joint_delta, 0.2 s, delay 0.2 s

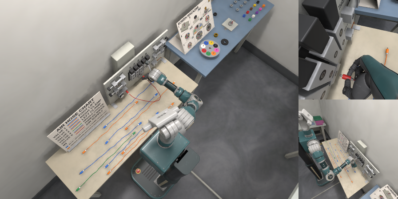R joints 4 43 -2 102 30 -81 117, 520 -367 129, 48 43 -76, -1 -86 -50, 1, tips 17 34 106, 19 56 108, 6 45 63, -10 43 56, -22 42 50. Torso joints 783. Base. Camera -30 269 1702, 23 -31 -92, -73 -68 4

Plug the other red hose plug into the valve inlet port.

R541495481476503457504499t501506497i501493496m500499500r500500500l501499501 B500500500
